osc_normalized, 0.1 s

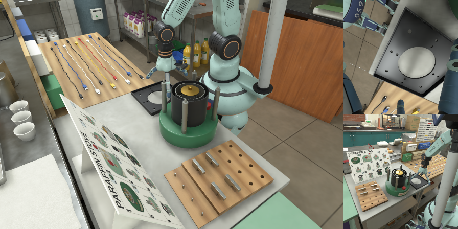R 250 -56 59, -6 1 -100, 100 0 -6, 142, tips 0 -108 128, 92 53 133, -94 54 130. Base. Camera 740 706 627, -43 -64 -64, -83 56 0

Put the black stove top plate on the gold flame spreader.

[0.002, -0.002, -0.045, 0.000, 0.000, 0.000, -1.00, 0.000, 0.032, 0.019, -0.032, -0.020, 0.027, 0.034, -0.024, 0.026, 0.000, 0.000, 0.000]
